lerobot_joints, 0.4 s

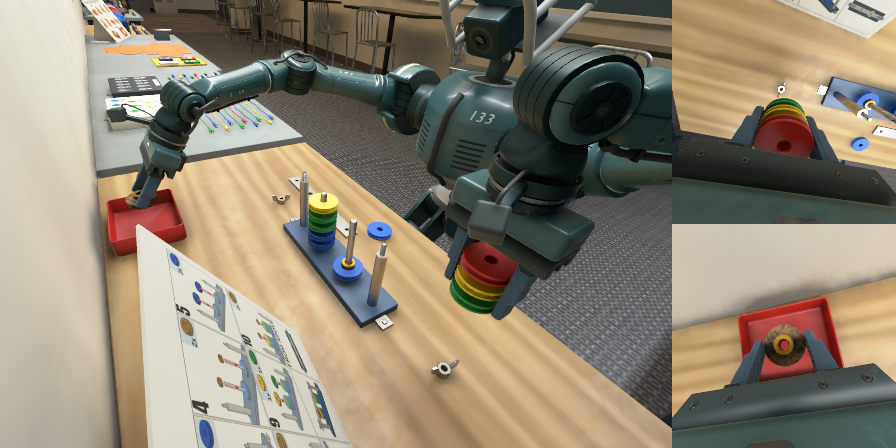R joints 103 22 -112 48 -85 55 28, 738 -233 82, 56 0 -83, 0 -100 0, 55. L joints 143 54 -128 96 -61 95 34, 436 320 185, 0 1 -100, 0 -100 -1, 56. Torso joints 255. Base. Camera 717 428 445, -46 -65 -60, -84 54 7
{"right_j1.pos": 103.2, "right_j2.pos": 22.5, "right_j3.pos": -112.2, "right_j4.pos": 48.1, "right_j5.pos": -84.9, "right_j6.pos": 54.7, "right_j7.pos": 28.1, "right_grip.pos": 50, "left_j1.pos": 142.7, "left_j2.pos": 53.6, "left_j3.pos": -127.8, "left_j4.pos": 96.1, "left_j5.pos": -61.2, "left_j6.pos": 95.2, "left_j7.pos": 33.8, "left_grip.pos": 51, "t1.pos": 254.9, "forward.pos": 0.0, "left.pos": 0.0, "turn_left.pos": 0.0}

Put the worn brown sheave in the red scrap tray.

{"right_j1.pos": 98.2, "right_j2.pos": 21.5, "right_j3.pos": -113.1, "right_j4.pos": 46.9, "right_j5.pos": -86.9, "right_j6.pos": 49.9, "right_j7.pos": 29.6, "right_grip.pos": 41, "left_j1.pos": 142.8, "left_j2.pos": 53.7, "left_j3.pos": -127.8, "left_j4.pos": 96.2, "left_j5.pos": -61.1, "left_j6.pos": 95.3, "left_j7.pos": 33.8, "left_grip.pos": 42, "t1.pos": 255.0, "forward.pos": -0.2, "left.pos": 0.2, "turn_left.pos": 0.0}
